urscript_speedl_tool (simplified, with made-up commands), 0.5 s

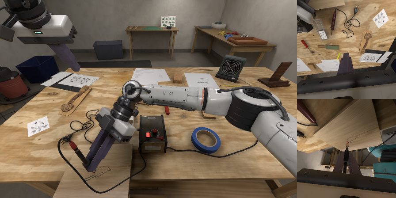R -178 386 162, -52 64 -57, 74 0 -67, 18. L -264 182 409, -1 90 43, -100 0 -2, 0. Base. Head 0 39. Camera 471, 0 63 78, 100 0 0

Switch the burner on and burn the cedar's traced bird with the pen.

right: speedl(in_tool([0.013, -0.010, -0.016, 0.00, 0.00, 0.00]), a=5)
right: rq_move(255)
left: speedl(in_tool([0.000, 0.000, 0.000, 0.00, 0.00, 0.00]), a=5)
left: rq_move(255)
set_base([0.000, 0.000, 0.000])
set_head([0.00, 0.00])
